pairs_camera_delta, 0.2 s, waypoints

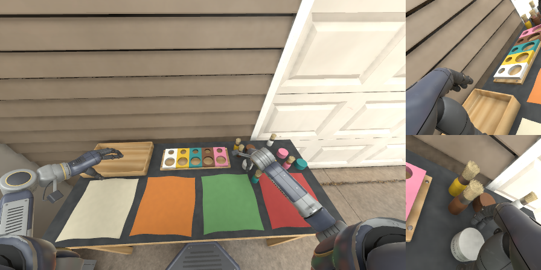R 246 154 740, 0 70 72, 31 -68 66, 70, tips 15 4 125, 24 90 125, 6 90 125, -10 40 66, -22 39 60. L -402 138 591, 26 39 88, -56 81 -20, 96, tips 15 12 123, 21 -106 124, 4 -106 125, -13 -107 122, -28 -104 102. Base. Camera 673, 0 -70 -72

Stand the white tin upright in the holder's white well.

R: position x=+0 y=+0 z=+0 grip=-8 thumb thumb_x=+0 thumb_y=+4 thumb_z=+0 index index_x=+0 index_y=-5 index_z=+0 middle middle_x=+0 middle_y=-5 middle_z=+0 ring ring_x=+1 ring_y=+0 ring_z=+0 little little_x=+0 little_y=+0 little_z=+0 | L: position x=+0 y=+0 z=+0 | base forward=+0 left=+0 turn_left=+0.0
